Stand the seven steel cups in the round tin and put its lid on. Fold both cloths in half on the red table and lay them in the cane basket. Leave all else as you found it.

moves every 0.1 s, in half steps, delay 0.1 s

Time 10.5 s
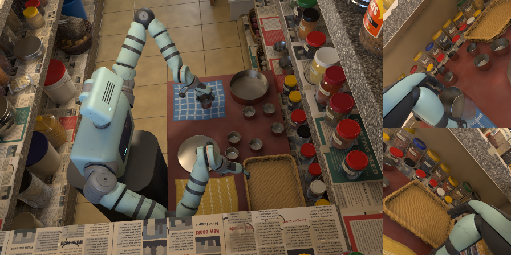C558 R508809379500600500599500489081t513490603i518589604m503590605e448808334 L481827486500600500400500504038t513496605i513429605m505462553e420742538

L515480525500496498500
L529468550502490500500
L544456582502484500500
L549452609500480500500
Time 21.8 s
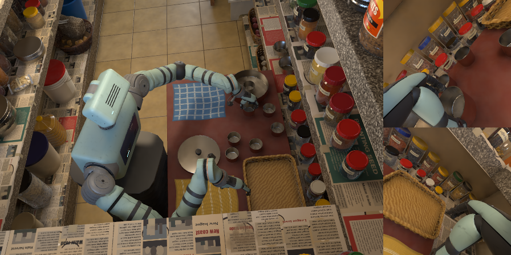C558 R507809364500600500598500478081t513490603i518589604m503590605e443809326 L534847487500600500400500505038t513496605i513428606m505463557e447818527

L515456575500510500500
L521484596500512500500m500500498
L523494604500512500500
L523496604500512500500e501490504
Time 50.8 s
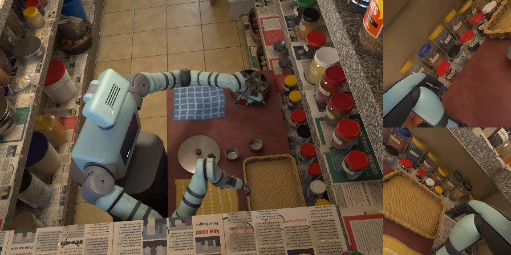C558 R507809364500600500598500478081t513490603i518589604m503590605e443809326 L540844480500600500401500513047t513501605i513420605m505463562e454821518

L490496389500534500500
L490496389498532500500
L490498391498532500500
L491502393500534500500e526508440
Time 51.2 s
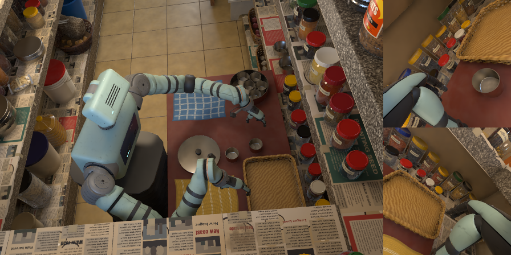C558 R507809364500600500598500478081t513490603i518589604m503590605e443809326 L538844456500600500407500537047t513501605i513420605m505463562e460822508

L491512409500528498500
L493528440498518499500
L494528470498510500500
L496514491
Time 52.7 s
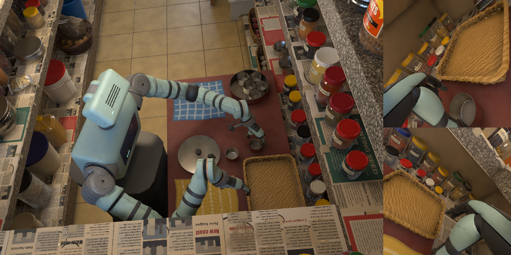C558 R507809364500600500598500478081t513490603i518589604m503590605e443809326 L537850439500600499416500554047t513501605i513420605m505463562e463825497

L498540499
L498534500
L498518500
hold
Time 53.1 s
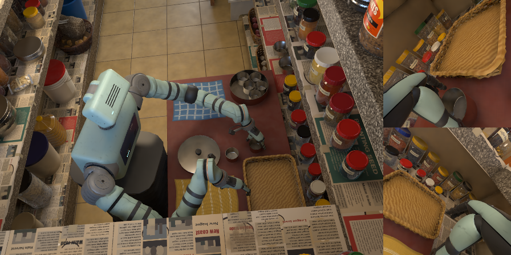C558 R507809364500600500598500478081t513490603i518589604m503590605e443809326 L537858439500600500416500554054t513506605i513415605m505463562e461828496

hold
hold
Lt500495500i500505500
Lt500489500i500510500
Lt500489500i500511500
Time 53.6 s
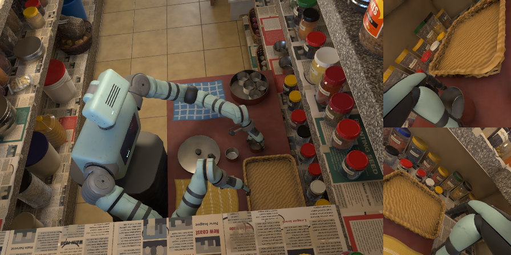C558 R507809364500600500598500478081t513490603i518589604m503590605e443809326 L537859439500600500416500554050t513504605i513419606m505463562e461828496

Lt500490500i500510500
Lt500501500i500501500
Lt500497500i500504500m500500499
Lt500492500i500508500m500500497
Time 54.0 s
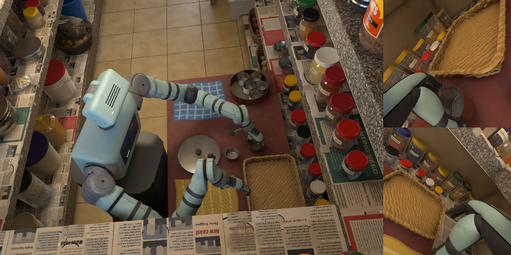C558 R507809364500600500598500478081t513490603i518589604m503590605e443809326 L537859439500600500416500554040t513497605i513426606m505463562e461828496

Lt501489500i501510500
L498482500t500489500i501511500m500500497
L498454500t500489500m500500497
L497428505
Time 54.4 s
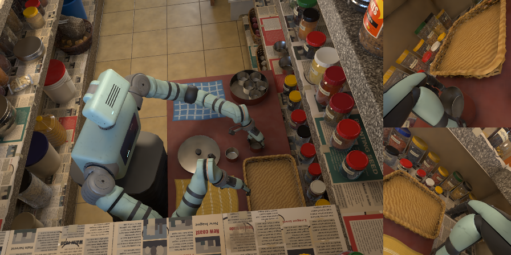C558 R507809364500600500598500478081t513490603i518589604m503590605e443809326 L537857439500600500416500554037t513495605i513427606m505463559e461828496

L494410518m500500497
L490422542500504500500
L488454573500508500500
L485482595500508500500m500500498
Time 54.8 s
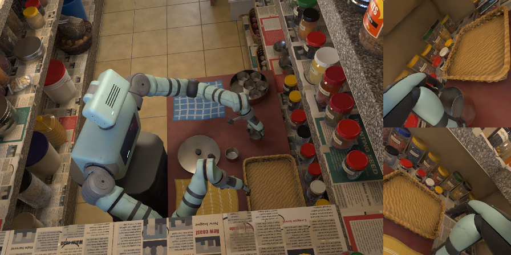C558 R507809364500600500598500478081t513490603i518589604m503590605e443809326 L536841445501600500417500555037t513495605i513428606m505463556e464822501

L483494602500510500500
L483496602500510502500e463496557
L483498602500510502500m500499498e463496551
L483498602500510500500e463492549
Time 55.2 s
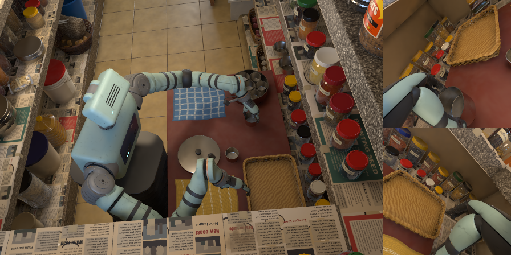C558 R507809364500600500598500478081t513490603i518589604m503590605e443809326 L533840468500600500421500561037t513495605i513428606m505463554e457820516

L482496600500508500500e464488544
L482496600500508500500e469486539
L482498600500510502500e472486534
L483498602502510501500e476486529
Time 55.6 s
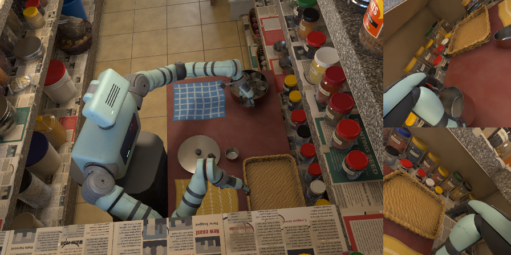C558 R507809364500600500598500478081t513490603i518589604m503590605e442809326 L530840490501600499426501567038t513495605i513428606m505462553e448818526

L484498599502508500500
L485502585500508500500
L487510563502506500500
L493512537502504500500
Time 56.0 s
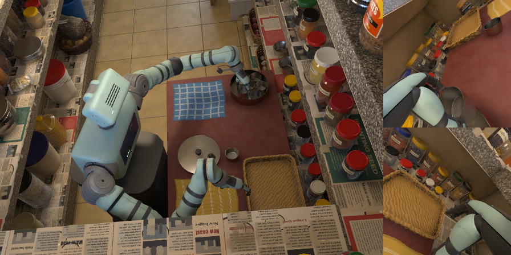C558 R507809365500600500598500478081t513490603i518589604m503590605e442809326 L527841510500600499430501572038t513495605i513428606m505462553e442815532

L495504514
hold
hold
hold
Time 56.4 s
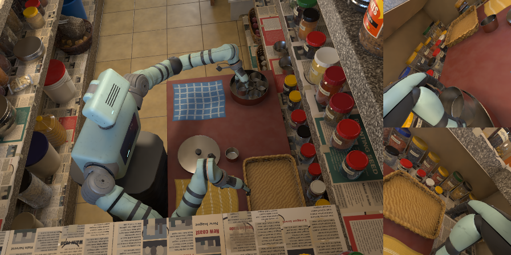C558 R507809364500600500598500478081t513490603i518589604m503590605e442809326 L527843514501600500431501572038t513495605i513428606m505462553e441815533

hold
Lt501489500
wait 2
L499514496500500502500
L499534496
L497546497
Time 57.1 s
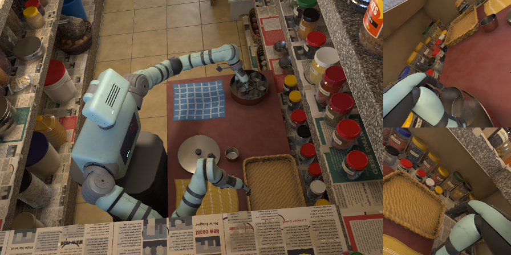C558 R507809364500600500598500478081t513490603i518589604m503590605e442809326 L527844513500600500431500572038t513495605i513428606m505462553e441816533

L498548499
L498544499
L497534497
L497518497
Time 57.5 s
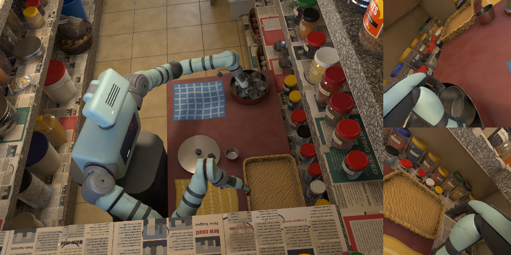C558 R507809364500600500598500478081t513490603i518589604m503590605e442809326 L527855513500600500431500572038t513495605i513428606m505462553e441820530

L498502499
hold
hold
Lt501494500i500505500
L498496499t499500500i500501500
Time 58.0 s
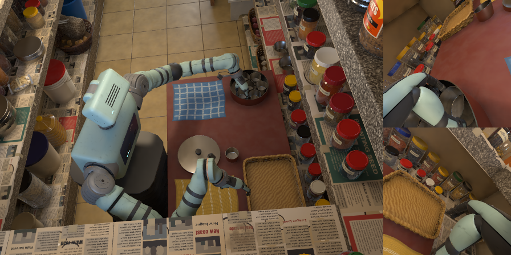C558 R507809364500600500598500478081t513490603i518589604m503590605e442809326 L527858513500600500431500572038t513495605i513428606m505462553e440822529

Lt500501500i500499500
Lt500502500i500498500
Lt500502500i500498500
Lt500503500i500497500
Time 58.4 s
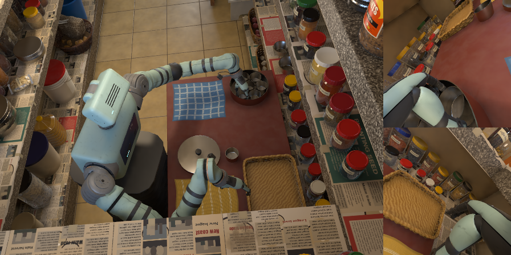C558 R507809364500600500598500478081t513490603i518589604m503590605e442809326 L527858513500600500431500572041t513498605i513425606m505462553e440822529

Lt500503500i500496500m500500501
Li500496500m500501504
Lm500500505
Lm500500505
L498480499i500499500m500500505
L498452499m500501504
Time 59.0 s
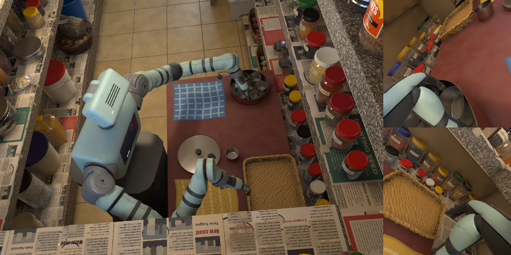C558 R507809364500600500598500478081t513490603i518589604m503590605e442809326 L527858513500600500431500572046t513501605i513421606m505463557e440822529

L493434481500494500500m500501504
L488434454500482500500t500501500e495488512
L483450428500474500500e491502504
L479474412500468500500e491512498
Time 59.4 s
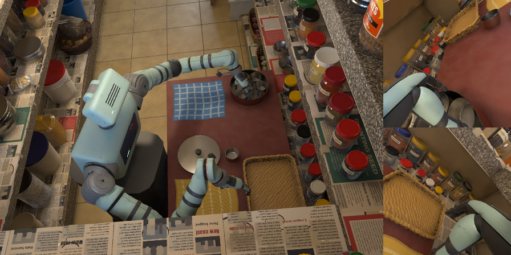C558 R507809365500600500598500478081t513490603i518589604m503590605e442809326 L526846509500600500427500568046t513501605i513420606m505464562e440818532

L477492405500464500500e498518490
L476496401498464500500e506520482
L476496401498464499500e516520473
L479496402498462499500e524520465
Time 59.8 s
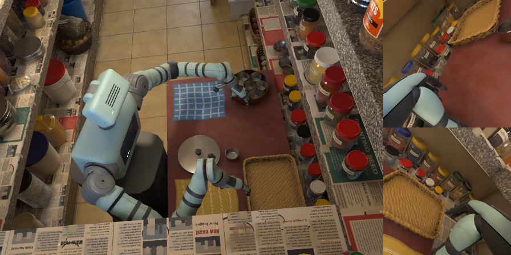C558 R507809364500600500598500478081t513490603i518589604m503590605e443809326 L521844489499600501412499547047t513502605i513420606m505464563e439821531

L479498402498464500500e534524456
L477496403500464500500e541526444
L477496403500464500500
L479496402498464500500
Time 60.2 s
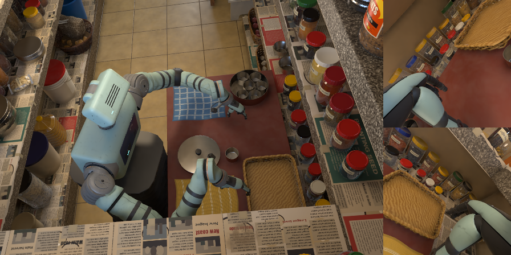C558 R507809364500600500598500478081t513490603i518589604m503590605e443809326 L517844467500600501402500521047t513502605i513420606m505464563e445826522

L479498402498462500500
L477498403500462500500
L477498403500464500500
L477502403500464498500
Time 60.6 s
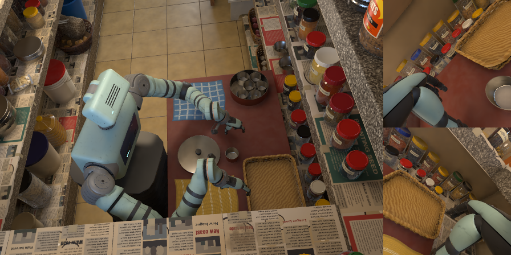C558 R507809364500600500598500478081t513490603i518589604m503590605e443809326 L512844446500600500400500493047t513502605i513420606m505464563e454832502

L481512420500470498500
L487528448500480500500
L492530475500490500500
L497514495500496500500
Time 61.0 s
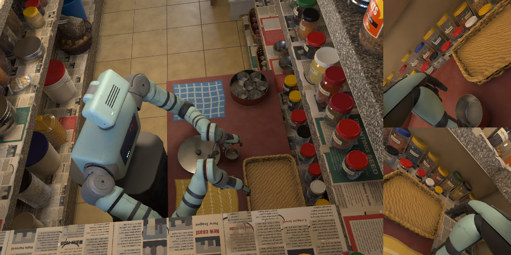C558 R507809364500600500598500478081t513490603i518589604m503590605e443809326 L509848429500600500404500471047t513502605i513420606m505464563e454838480

hold
hold
hold
hold
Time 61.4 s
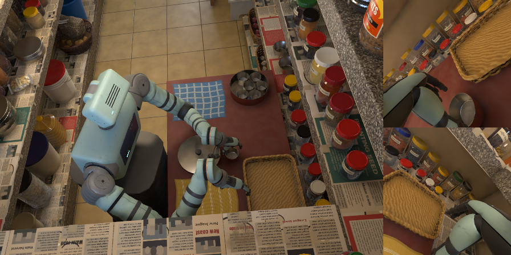C558 R507809364500600500598500478081t513490603i518589604m503590605e443809326 L508850428500600500405500470047t513502605i513420606m505464563e453839480

hold
L499498502
hold
hold
hold
